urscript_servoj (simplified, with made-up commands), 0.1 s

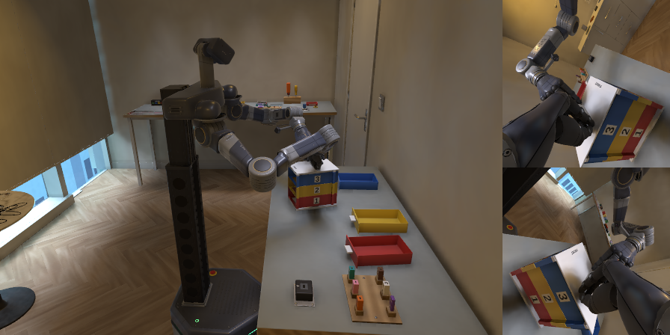R joints 38 73 -72 79 114 -81 -97, 498 -66 1038, 27 34 -90, -59 80 13, 0, tips 15 41 123, 21 51 125, 5 49 125, -12 51 122, -28 53 109. L joints 48 73 -81 109 84 -54 -44, 465 37 1039, 42 -14 -90, 5 99 -14, 0, tips 13 -41 123, 22 -49 125, 4 -53 124, -13 -51 121, -28 -53 110. Torso joints 612. Base. Camera 390 -1437 1570, -12 92 -36, 99 11 -4
right: servoj([0.6688, 1.2777, -1.2519, 1.3733, 1.9916, -1.4107, -1.6850])
right: rq_move(255)
right: set_thumb([0.015, 0.041, 0.123])
right: set_index([0.021, 0.051, 0.125])
right: set_middle([0.005, 0.049, 0.125])
right: set_ring([-0.012, 0.051, 0.122])
right: set_little([-0.028, 0.053, 0.109])
left: servoj([0.8358, 1.2690, -1.4111, 1.8994, 1.4724, -0.9358, -0.7600])
left: rq_move(255)
left: set_thumb([0.013, -0.041, 0.123])
left: set_index([0.022, -0.049, 0.125])
left: set_middle([0.004, -0.053, 0.124])
left: set_ring([-0.013, -0.051, 0.121])
left: set_little([-0.028, -0.053, 0.110])
set_torso([0.612])
set_base([0.000, 0.000, 0.0000])

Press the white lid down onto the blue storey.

right: servoj([0.6645, 1.2732, -1.2552, 1.3675, 1.9870, -1.4095, -1.6896])
right: set_thumb([0.015, 0.044, 0.123])
right: set_index([0.022, 0.049, 0.125])
right: set_little([-0.028, 0.054, 0.109])
left: servoj([0.8318, 1.2630, -1.4204, 1.8889, 1.4679, -0.9350, -0.7660])
left: rq_move(254)
left: set_thumb([0.014, -0.044, 0.122])
left: set_index([0.022, -0.050, 0.125])
left: set_middle([0.004, -0.052, 0.124])
left: set_ring([-0.013, -0.052, 0.121])
